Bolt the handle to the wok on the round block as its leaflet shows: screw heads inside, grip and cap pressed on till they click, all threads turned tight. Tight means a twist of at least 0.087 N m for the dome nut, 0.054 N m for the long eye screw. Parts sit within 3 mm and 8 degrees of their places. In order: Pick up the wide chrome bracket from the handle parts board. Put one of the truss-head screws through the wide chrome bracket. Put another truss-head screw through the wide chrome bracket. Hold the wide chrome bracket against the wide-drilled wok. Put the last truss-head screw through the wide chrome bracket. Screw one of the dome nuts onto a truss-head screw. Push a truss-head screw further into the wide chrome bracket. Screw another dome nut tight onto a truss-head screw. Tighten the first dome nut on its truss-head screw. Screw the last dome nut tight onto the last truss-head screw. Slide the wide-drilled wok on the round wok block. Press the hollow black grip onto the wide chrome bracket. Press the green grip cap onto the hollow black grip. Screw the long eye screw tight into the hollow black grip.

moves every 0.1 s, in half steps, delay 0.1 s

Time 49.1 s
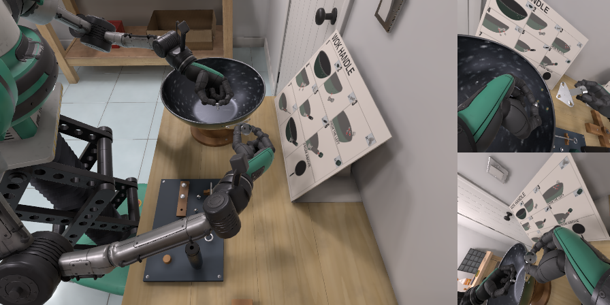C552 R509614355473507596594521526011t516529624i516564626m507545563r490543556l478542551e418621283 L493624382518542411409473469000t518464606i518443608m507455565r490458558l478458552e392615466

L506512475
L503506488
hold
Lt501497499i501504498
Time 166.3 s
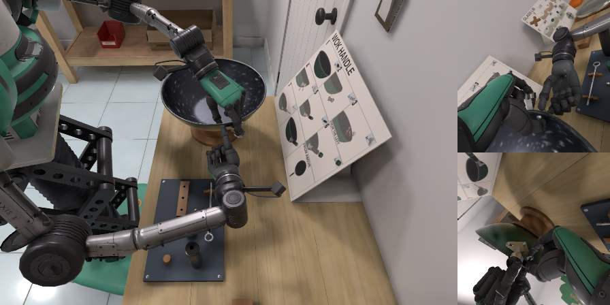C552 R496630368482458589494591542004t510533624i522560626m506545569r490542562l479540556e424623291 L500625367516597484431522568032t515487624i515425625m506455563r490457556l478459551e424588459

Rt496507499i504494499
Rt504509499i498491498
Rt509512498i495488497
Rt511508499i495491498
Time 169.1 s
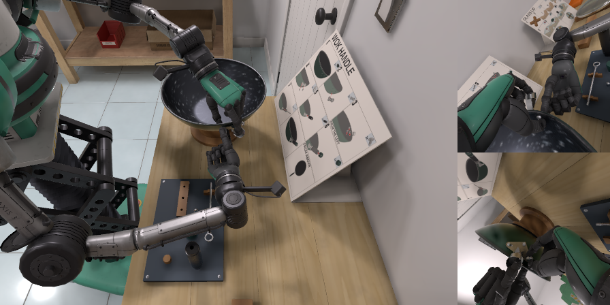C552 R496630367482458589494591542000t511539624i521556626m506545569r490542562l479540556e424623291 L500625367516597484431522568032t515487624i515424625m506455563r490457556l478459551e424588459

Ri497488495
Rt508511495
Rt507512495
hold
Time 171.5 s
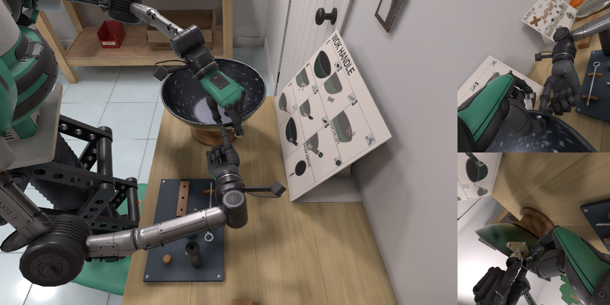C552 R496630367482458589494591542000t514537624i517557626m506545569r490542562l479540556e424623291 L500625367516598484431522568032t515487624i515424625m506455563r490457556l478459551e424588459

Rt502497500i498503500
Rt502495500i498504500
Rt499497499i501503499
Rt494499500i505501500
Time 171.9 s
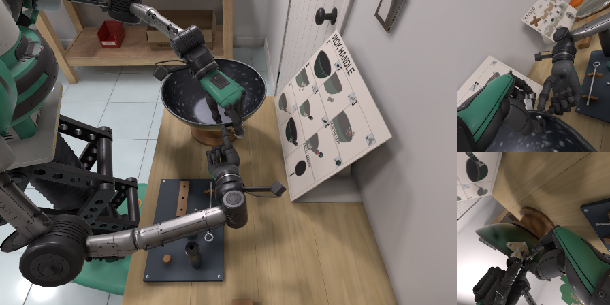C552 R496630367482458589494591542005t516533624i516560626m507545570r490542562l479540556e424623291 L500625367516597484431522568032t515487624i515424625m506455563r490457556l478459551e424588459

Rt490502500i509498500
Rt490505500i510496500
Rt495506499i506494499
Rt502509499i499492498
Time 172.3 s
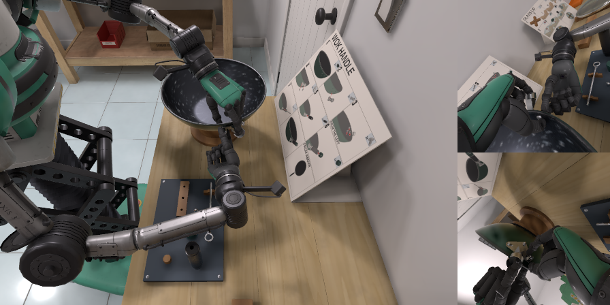C552 R496630367482458589494591542001t506536624i526558626m506545569r490542562l479540556e424623291 L500625367516597484431522568032t515487624i515424625m506455563r490457556l478459551e424588459

Rt508511498i495489497
Rt510511498i495488497
Rt509506499i496492498
Rt510506499i497492497
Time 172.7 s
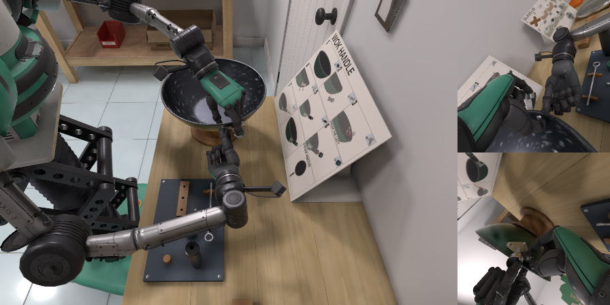C552 R496630367482458589494591542000t509541624i523554626m506545569r490542562l479540556e424623291 L500625367516598484431522568032t515487624i515425625m506455563r490457556l478459551e424588459

Rt509507498
Rt509509497i497490496
Rt509510496i497489495
Ri497488495
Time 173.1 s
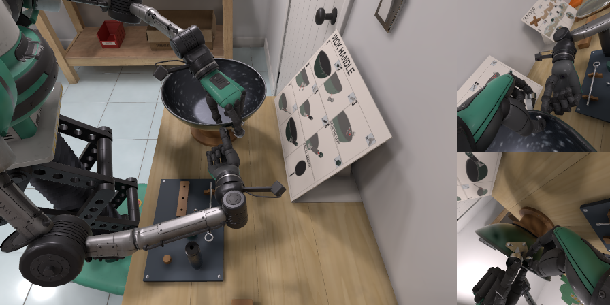C552 R496630367482458589494591542000t512539624i520557626m506545569r490542562l479540556e424623291 L500625367516598484431522568032t515487624i515425625m506455563r490457556l478459551e424588459

Rt508512495i498488495
Ri499487495
hold
Rt502498500i498502500
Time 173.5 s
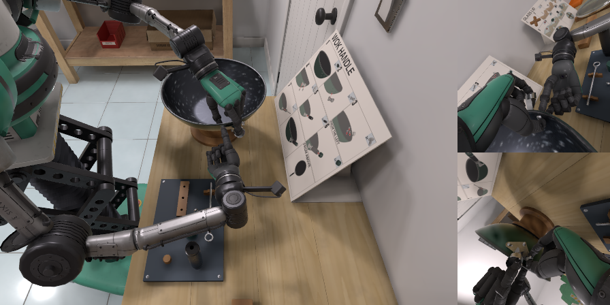C552 R496630367482458589494591542000t515537624i517557626m506545569r490542562l479540556e424623291 L500625367516598484431522568032t515487624i515424625m506455563r490457556l478459551e424588459

Rt502495500i499505500
Rt500495499
Rt496497499i504502499
Rt491501500i508499500
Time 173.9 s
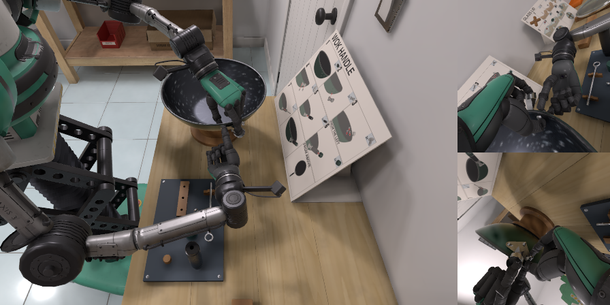C552 R496630367482458589494591542005t516533624i516561626m506545569r490542562l479540556e424623291 L500625367516597484431522568032t515487624i515424625m506455563r490457556l478459551e424588459

Rt489504500i510496500
Rt492506500i507495500
Rt499508500i501493499
Rt506510499i496490498
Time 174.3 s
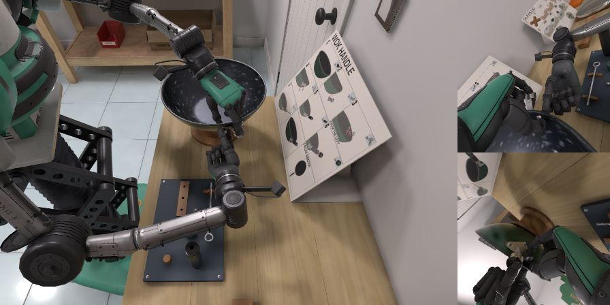C552 R496630367482458589494591542000t505538624i526556625m506545569r490542562l479540556e424623291 L500625367516597484431522568032t515487624i515424625m506455563r490457556l478459551e424588459

Rt510512497i495488496
Rt510506498i496491497
hold
Rt510507498i497491496
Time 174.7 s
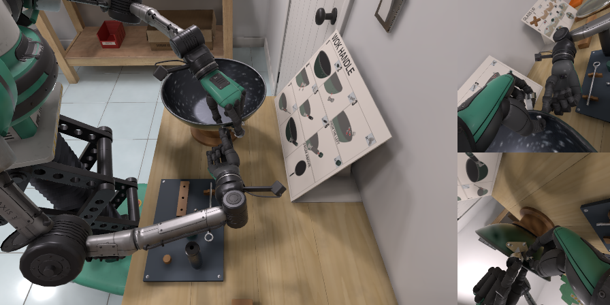C552 R496630368482458589494591542000t510540624i523555626m506545569r490542562l479540556e424623291 L500625367516597484431522568032t515487624i515424625m506455563r490457556l478459551e424588459

Ri497490496
Rt509509497i497490496
Rt509510496i497489495
Ri497488495
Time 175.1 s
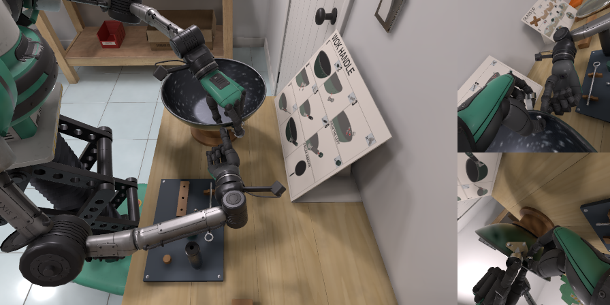C552 R496630367482458589494591542000t512538624i520557626m506545569r490542562l479540556e424623291 L500625367516598484431522568032t515487624i515424625m506455563r490457556l478459551e424588459

Rt508512495
hold
Rt502499500i499501500
Rt501496500i499504500
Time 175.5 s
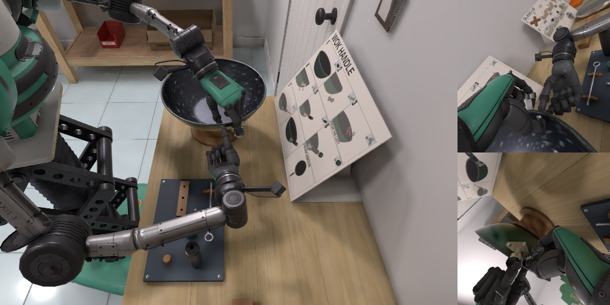C552 R496630367482458589494591542000t516537624i516557626m506545569r490542562l479540556e424623291 L500625367516598484431522568032t515487624i515424625m506455563r490457556l478459551e424588459

Rt500495500i499504500
Rt498497500i502503500
Rt493500500i506500500
Rt490503500i510497500
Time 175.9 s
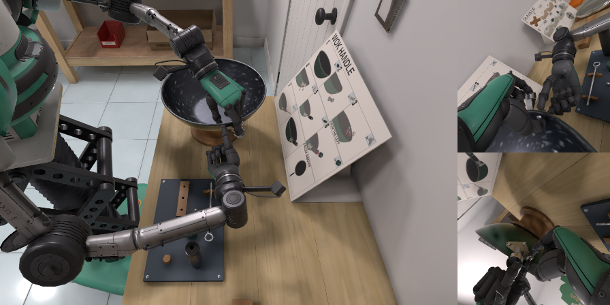C552 R496630367482458589494591542006t515533624i517561626m507545569r490542562l479540556e424623291 L500625367516597484431522568032t515486624i515424625m506455563r490457556l478459551e424588459

Rt490505500i509495500
Rt496506499i504494499
Rt503509499i498491498
Rt509512498i495488497
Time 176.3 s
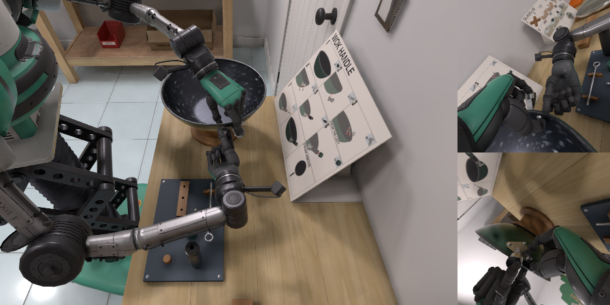C552 R496630367482458589494591542000t507539624i526555625m506545569r490542562l479540556e424623291 L500625367516597484431522568032t515486624i515424625m506455563r490457556l478459551e424588459

Rt511508499i495491497
hold
Rt509507498
Rt509508497
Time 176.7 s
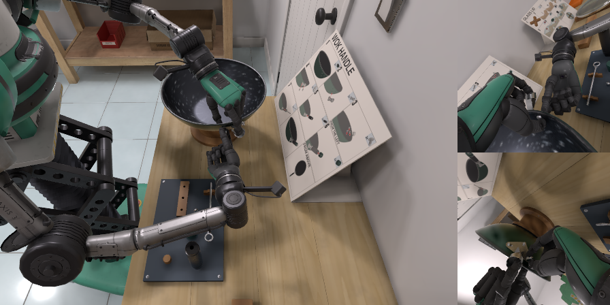C552 R496630367482458589494591542000t510540624i522556626m506545569r490542562l479540556e424623291 L500625367516598484431522568032t515486624i515424625m506455563r490457556l478459551e424588459

Ri497490495
Rt509510496i497489495
Ri497488495
Rt507512495
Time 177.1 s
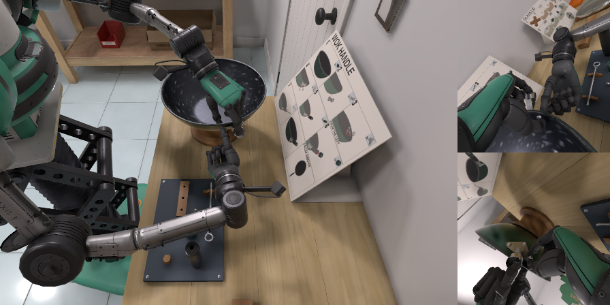C552 R496630367482458589494591542000t513538624i519557626m506545569r490542562l479540556e424623291 L500625367516597484431522568032t515486624i515424625m506455563r490457556l478459551e424588459

hold
Rt502499500i498500500
Rt502497500i498502500
Rt502495500i498504500
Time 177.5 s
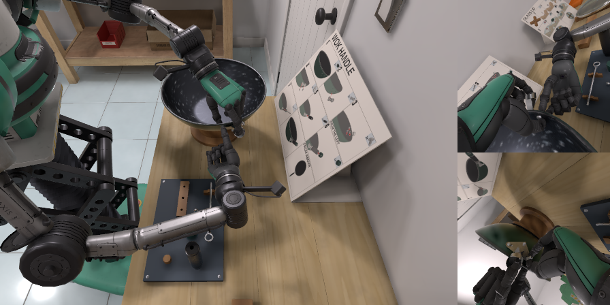C552 R496630367482458589494591542000t515536624i516558626m506545569r490542562l479540556e424623291 L500625367516598484431522568032t515486624i515424625m506455563r490457556l478459551e424588459

Rt500496499i500503499
Rt496498500i505502500
Rt491502500i509499500
Rt489505500i510496500
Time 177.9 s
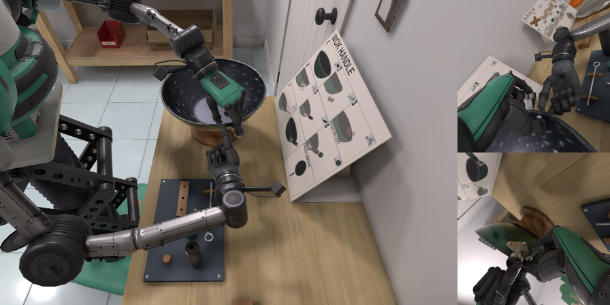C552 R496630368482458589494591542005t512533624i520561626m506545569r490542562l479540556e424623291 L500625367516597484431522568032t515486624i515424625m506455563r490457556l478459551e424588459

Rt493506500i506494500
Rt500508499i500492499
Rt508511498i496489497
Rt510512498i495487496
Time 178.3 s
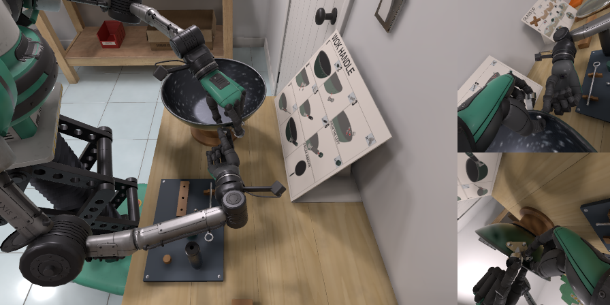C552 R496630367482458589494591542000t508541623i525554625m506545569r490542562l479540556e424623291 L500625367516597484431522568032t515486624i515424625m506455563r490457556l478459551e424588459

Rt510506499i496491497
hold
Rt509506498i496491496
Rt509508497
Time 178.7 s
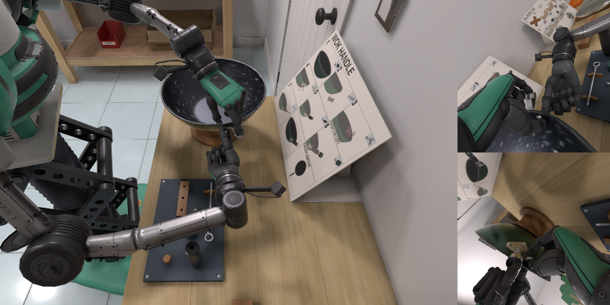C552 R496630367482458589494591542000t510540624i523555626m506545569r490542562l479540556e424623291 L500625367516598484431522568032t515486624i515424625m506455563r490457556l478459551e424588459

R500498500t509509496i497489495
Rt508511495i497488495
Rt508511495
hold
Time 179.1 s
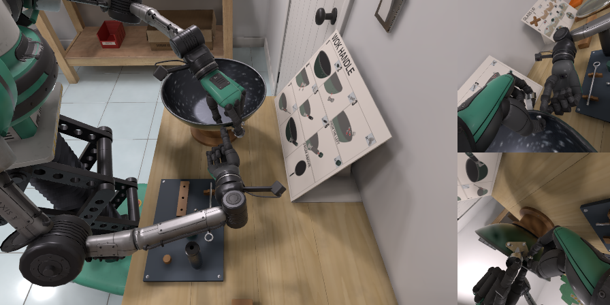C552 R496630367482458589494591542000t513538624i518557626m506545569r490542562l479540556e424623291 L500625367516598484431522568032t515486624i515424625m506455563r490457556l478459551e424588459

Rt506513495
Rt502499500i499501500
Rt502496500i499504500
Rt501495500i499504500
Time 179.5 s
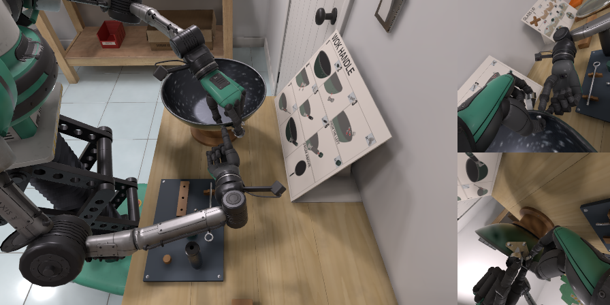C552 R496630367482458589494591542000t516536624i516558626m506545569r490542562l479540556e424623291 L500625367516598484431522568032t515486624i515424625m506455563r490457556l478459551e424588459

Rt497497500i503503500
Rt492500500i507500500
Rt489504500i510497500
Rt490505500i508495499
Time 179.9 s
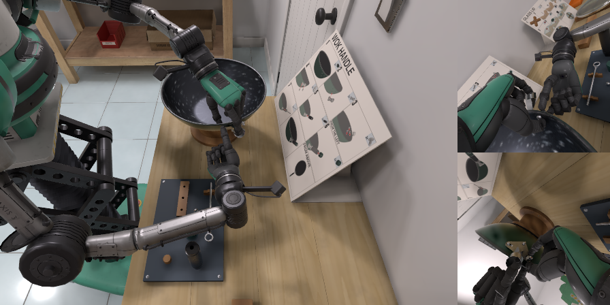C552 R496630367482458589494591542005t512533624i521561626m506545569r490542562l479540556e424623291 L500625367516597484431522568032t515486624i515424625m506455563r490457556l478459551e424588459

Rt497507500i503493499
Rt505510499i497490498
Rt510512498i495487497
Rt511507498i495490497
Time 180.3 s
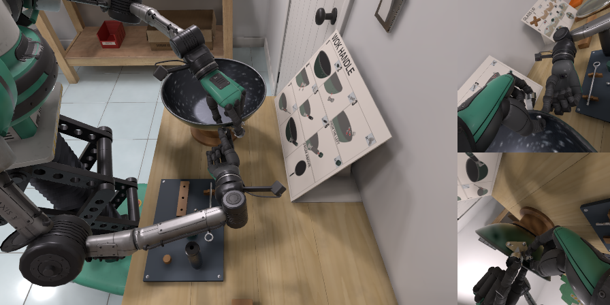C552 R496630367482458589494591542000t508542624i525554626m506545569r490542562l479540556e424623291 L500625367516597484431522568032t515486624i515424625m506455563r490457556l478459551e424588459

Ri496492497
hold
hold
hold
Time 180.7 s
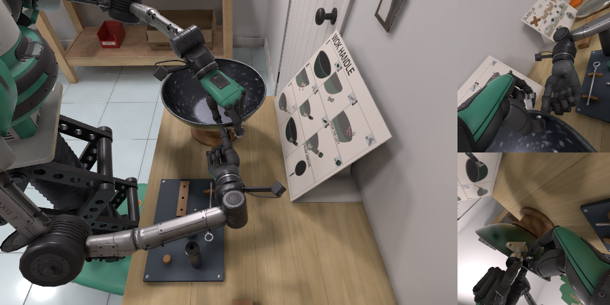C552 R496630367482458589494591542000t511539624i522556626m506545569r490542562l479540556e424623291 L500625367516598484431522568032t515486624i515424625m506455563r490457556l478459551e424588459

hold
hold
Ri498490496
hold
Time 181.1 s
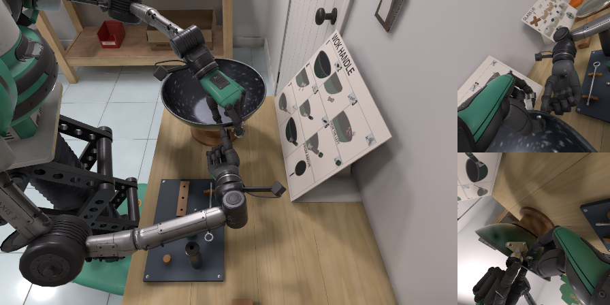C552 R496630367482458589494591542000t511539624i522556626m506545569r490542562l479540556e424623291 L500625367516598484431522568032t515486624i515424625m506455563r490457556l478459551e424588459

Rt504511496i498488495
Rt501505498i500493497
Rt497498499i503500499
Rt496496500i503502499
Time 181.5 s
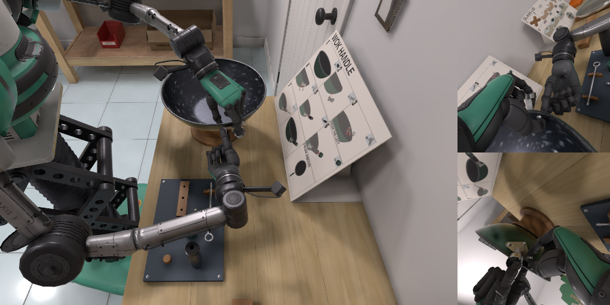C552 R496630367482458589494591542000t510539624i521557626m506545569r490542562l479540556e424623291 L500625367516598484431522568032t515486624i515424625m506455563r490457556l478459551e424588459

Rt498495500i501503500
Rt502495500i497503500
Rt506496500i494503500
Rt507498500i493502500
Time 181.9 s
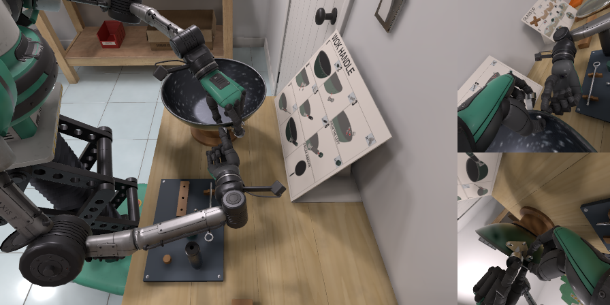C552 R496630367482458589494591542004t511533624i521561625m506545569r490542562l479540556e424623291 L500625367516597484431522568032t515486624i515424625m506455563r490457556l478459551e424588459

Rt499500500i501500500
Rt501500501i498500500m500499504r500500502l500499501
Rt501499501i498500500l500500502
Rm500499504l500500502
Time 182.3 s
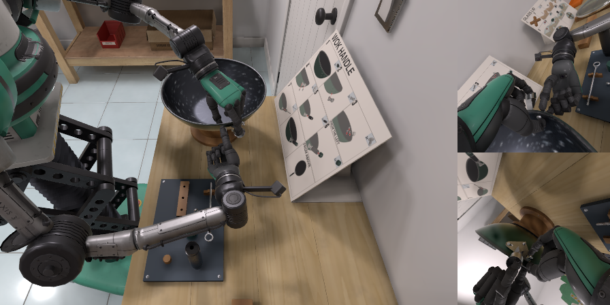C552 R496630367482458589494591542005t513533624i518561626m506544572r490542563l479540557e424623291 L500625367516597484431522568032t515486624i515424625m506455563r490457556l478459551e424588459

Rr500499501l500500502
Rr500499501
Rl500499501
Rr500499501
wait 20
R501498502
hold
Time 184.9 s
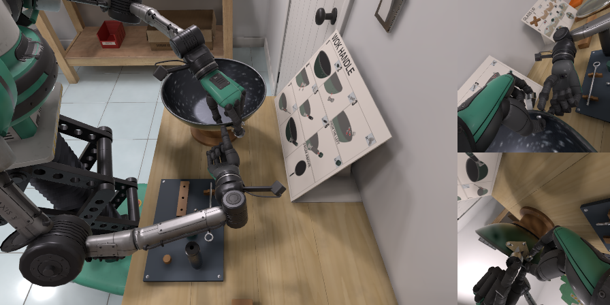C552 R496630367482458589494591542006t515532625i516562626m507543574r490540566l478539559e424623291 L500625367516597484431522568032t515486624i515424625m506455563r490457556l478459551e424588459

hold
R500500500
hold
Rt500505500i500495500
Rt500506500
Rt500506500i500494500
Rt500506500i500500499
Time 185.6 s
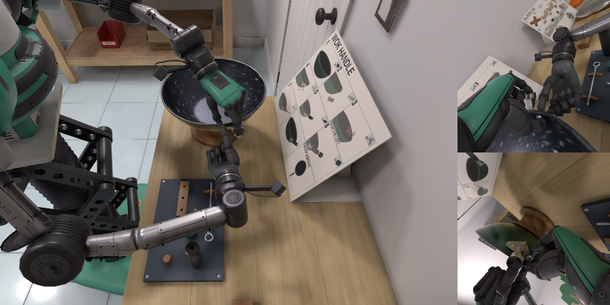C552 R496630368482458589494591542002t515535625i515560626m507543574r490540566l478539559e424623291 L500625367516597484431522568032t515486624i515424625m506455563r490457556l478459551e424588459

Rt501503499i501495499
Rt501507497i501490497m500500498r500500499l500500499
R500500500t502510496i503486496m500500497r500500497l501500497
Rt502511496i503486495m500500497
Rt501509497i502488496m500500497r500500497 Li502514498
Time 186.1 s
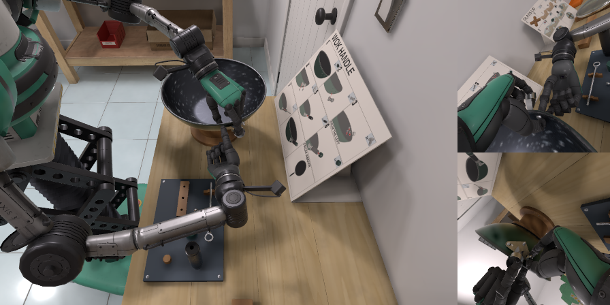C552 R496630368482458589494591542000t515538624i516558626m507543573r490540565l479539558e424623291 L500625367516597484431522568032t515486624i515424625m506455563r490457556l478459551e424588459

Rt501510497i501487496m500500497r500500497l501501498
Rt501509497i501488496m500500497l501500498
Rt501506498i501492497m500500497r500500497l500500498
Rt501504499i501494498m500500497l500500498 Lt499481497
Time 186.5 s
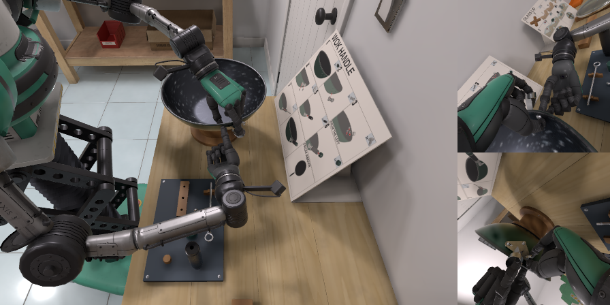C552 R496630368482458589494591542000t515538624i516557626m507544569r490540561l479540555e424623291 L500625367516597484431522568032t514486624i516424625m506455563r490457556l478459551e424588459

Rr500501498
Rl500501499
Rr499502500l500501500
hold
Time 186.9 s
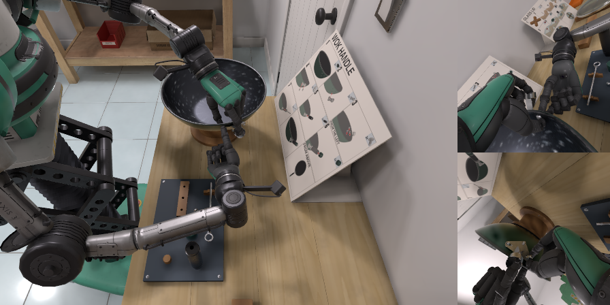C552 R496630368482458589494591542000t515538624i516558626m507544566r490541559l479540553e424623291 L500625367516597484431522568031t514486624i516424625m506455563r490457556l478459551e424588459

Lt500481497
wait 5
Rt501508497i501492497m500500501r500500501l500500501
Rt500497500i500503500m500500502r500500502l500500502
Rt499495500i501505500m500500503r500500503
Rt496496500i504504500m500500503l501499502 Lt501481497
Rt492500500i507500500m500500503r500500502
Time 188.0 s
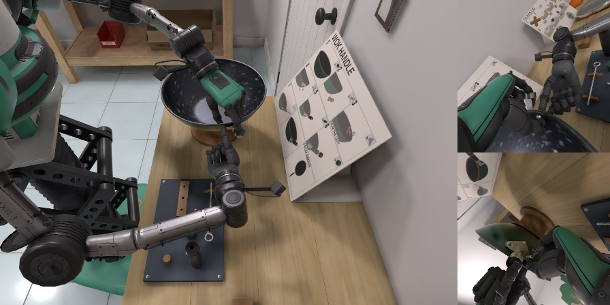C552 R496630368482458589494591542003t514535624i516561626m507544569r490542562l478541556e424623291 L500625367516597484431522568031t514486624i516424625m506455563r490457556l478459551e424588459

Rt490504500i509496500r500500502l501500502
Rt493506500i507493500m500500502
Rt499507500i502490499r500500502 Li501515498
Rt506510499i496486497l500500501
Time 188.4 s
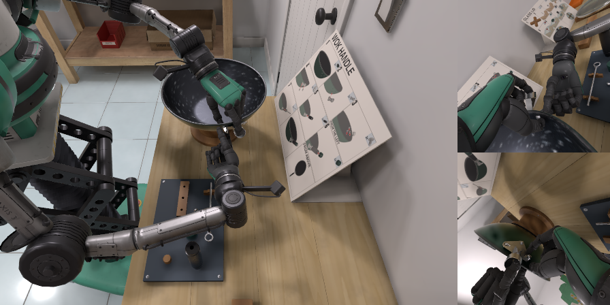C552 R496630368482458589494591542000t504538624i526562627m507544571r490542564l479540558e424623291 L500625367516597484431523568031t513484624i516423625m506455563r490457556l478459551e424588459

Rt510511498i494483495m500500501 Lt502483497
Rt511506499i495486496
hold
Lt502483497
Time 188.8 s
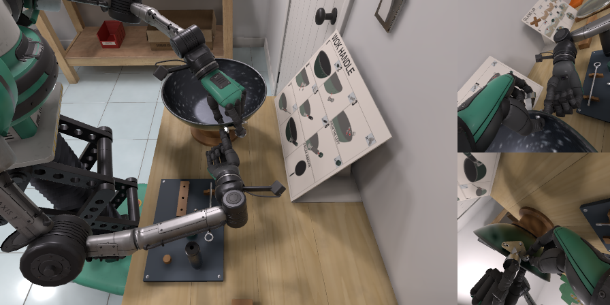C552 R496630368482458589493591541000t513547623i522557627m507544572r490542565l479540558e424623291 L500625367516597484431523569030t513484624i515422625m506455563r490457556l478459551e424588459

Rt505502499i498490496m500500501r500500501l500500501
Rt505502498
Rt505503498i497489496
Ri498490496 Lt502484497
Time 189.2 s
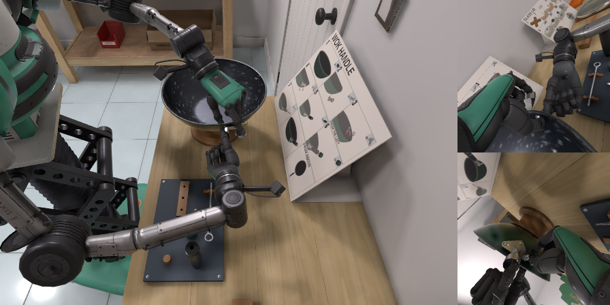C552 R496630368482458589494591542000t513547623i520555626m507544573r490542566l478540559e424623291 L500625367516597484431523568030t514483624i515422625m506455563r490457556l478459551e424588459

Rt505503498
hold
Rt502490503i499504501
Rt501487503i498507501
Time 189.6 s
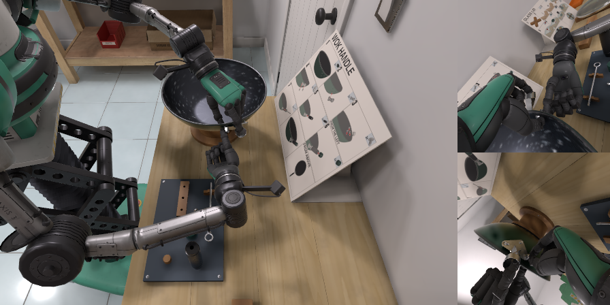C552 R496630368482458589494591542000t514547621i517554625m507544573r490542566l478540559e424623291 L500625367516597484431523568029t514482624i515422625m506455563r490457556l478459551e424588459

Rt501486503i498509501
Rt499492501i501505500 Lt502483497i502518497
Rt494498500i506502500
Rt490503500i509497500
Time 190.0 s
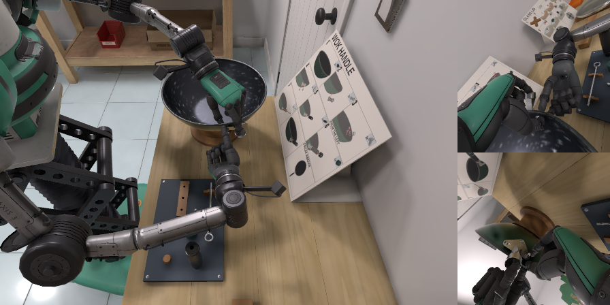C552 R496630368482458589494591542004t514534625i516562626m507544573r490542566l478540559e424623291 L500625367516597484431522569028t515482624i515423625m506455563r490457556l478459551e424588459

Rt490505500i509495500
Rt495507499i504493499
Rt503509499i499490498
Rt509511498i495486496
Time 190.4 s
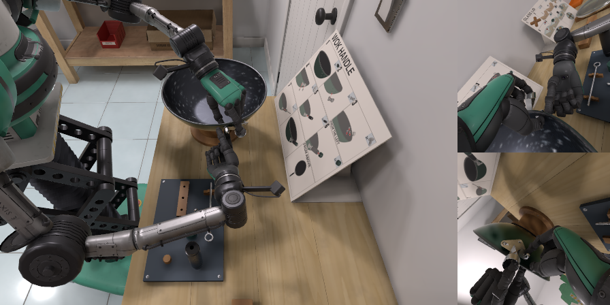C552 R496630368482458589493591542000t504539624i526560627m507544573r490542566l478540559e424623291 L500625367516597485431522569028t514481624i515423625m506455563r490457556l478459551e424587459

Rt510511498i495484495
Rt508504500i496488497
Rt505501500i498490497
Rt505500499i498490496
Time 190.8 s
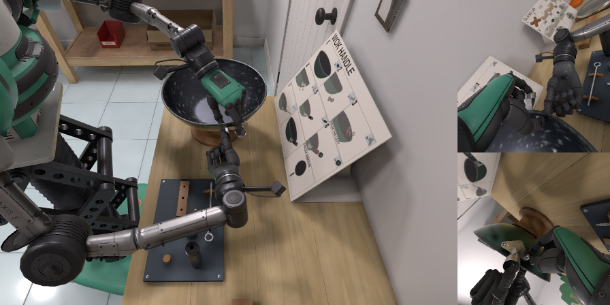C552 R496630368482458589493591541000t513548623i522557627m507544573r490542566l478540559e424623291 L500625367516597484431522569028t515482624i515423625m506455563r490457556l478459551e424587459

Rt505501498i498489495
Rt505502498i498489495
Ri498489496 Lt501484497
Rt504503499
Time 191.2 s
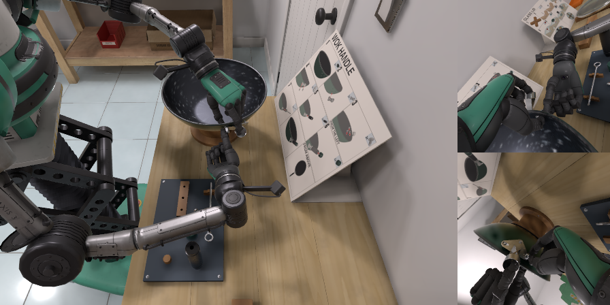C552 R496630368482458589494591542000t515548622i519555625m507544573r490542566l478540559e424623291 L500625367516597484431522569027t515481624i515423625m506455563r490457556l478459551e424587459

hold
hold
Rt501498500i500494498
Rt501490502i499503500
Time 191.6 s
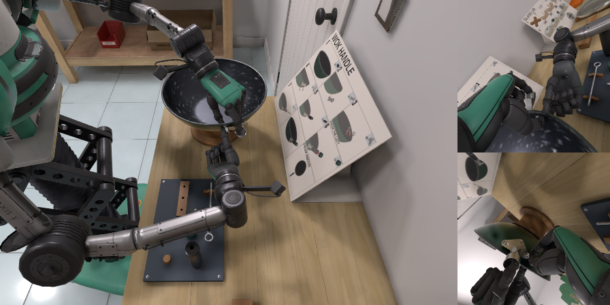C552 R496630368482458589494591542000t515548622i517555625m507544573r490542566l478540559e424623291 L500625367516597484431522568027t514481624i515423625m506455563r490457556l478459551e424587459

Rt501486502i499508500
hold
Rt500493501
hold
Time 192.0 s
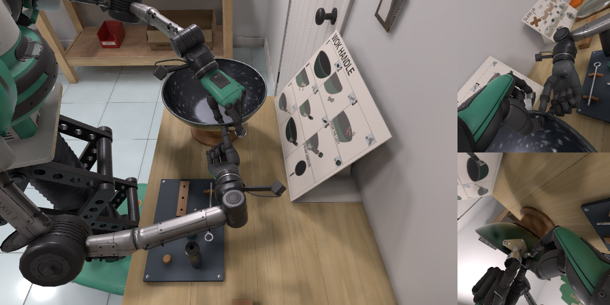C552 R496630368482458589494591542002t516536624i516561625m507544573r490542566l478540559e424623291 L500625367516597484431522569027t514481624i515423625m506455563r490457556l478459551e424587459

Rt499499500
Rt500501500
Rt500499500i500499500r500499500
Rm499500501l501499500
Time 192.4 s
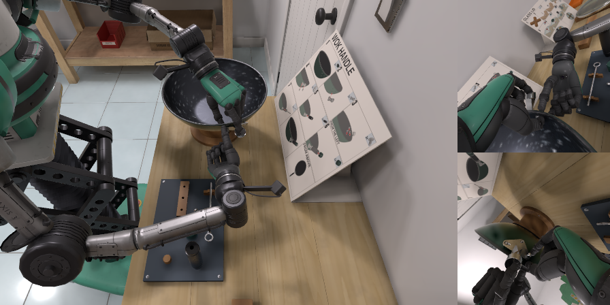C552 R496630368482458589494591542005t515533624i516562625m507544573r490542566l478540559e424623291 L500625367516597484431522569027t514481624i515423625m506455563r490457556l478459551e424588459

Rr500499500
hold
hold
hold
hold
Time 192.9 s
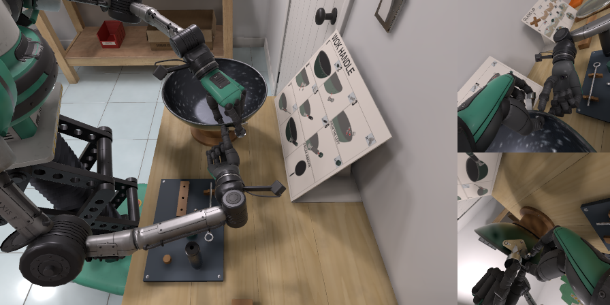C552 R496630368482458589494591542006t515532624i516561625m506544574r490541566l479539559e424623291 L500625367516597484431522569027t514481624i515423625m506455563r490457556l478459551e424588459

hold
hold
hold
hold
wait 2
